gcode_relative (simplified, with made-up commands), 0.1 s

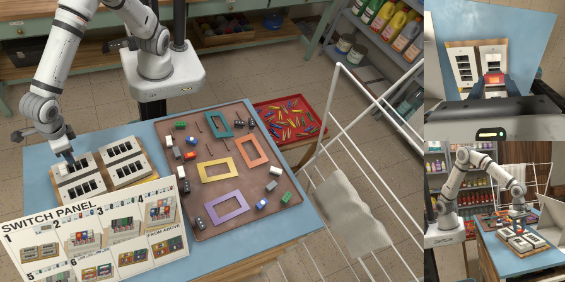R 463 -378 979, -1 1 -100, -98 -22 0, 44. Base. Camera 1052 -190 1779, -51 28 -81, 35 93 10

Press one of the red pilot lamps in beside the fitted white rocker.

G91 G1 X0.7 Y-1.6 Z-4.2 A-0.1 B0.0 C-0.4 S34.7
